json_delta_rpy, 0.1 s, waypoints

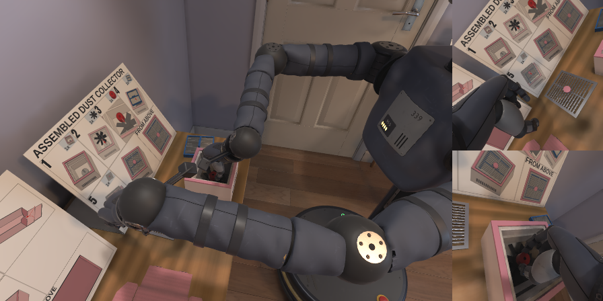R 575 -48 792, 0 0 -100, 53 -85 0, 8, tips 14 31 124, 21 63 125, 7 45 63, -10 43 56, -22 42 51. L 752 149 867, 0 0 -100, -70 71 0, 23, tips 15 -21 124, 15 -73 125, 7 -44 74, -10 -40 66, -22 -39 59. Camera 601 462 1383, -8 -71 -69, -100 8 3

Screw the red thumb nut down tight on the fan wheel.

{"right": {"position": {"x": -1.1, "y": -0.5, "z": -2.3}, "rotation": {"roll": 0.0, "pitch": 0.0, "yaw": -6.0}, "grip": 0.00, "thumb": {"thumb_x": 13.2, "thumb_y": 21.8, "thumb_z": -7.9}, "index": {"index_x": -1.2, "index_y": -23.5, "index_z": -9.7}, "middle": {"middle_x": 0.0, "middle_y": 0.0, "middle_z": 0.8}, "ring": {"ring_x": -0.1, "ring_y": 0.3, "ring_z": -0.2}, "little": {"little_x": 0.5, "little_y": -0.2, "little_z": 0.5}}, "left": {"position": {"x": -0.1, "y": 0.1, "z": 0.0}, "grip": 0.23, "thumb": {"thumb_x": 0.1, "thumb_y": -0.2, "thumb_z": 0.0}, "index": {"index_x": 0.0, "index_y": 0.9, "index_z": 0.0}, "middle": {"middle_x": 0.0, "middle_y": 0.1, "middle_z": -0.8}, "ring": {"ring_x": 0.0, "ring_y": 0.1, "ring_z": 0.0}, "little": {"little_x": 0.5, "little_y": -0.1, "little_z": -0.3}}}
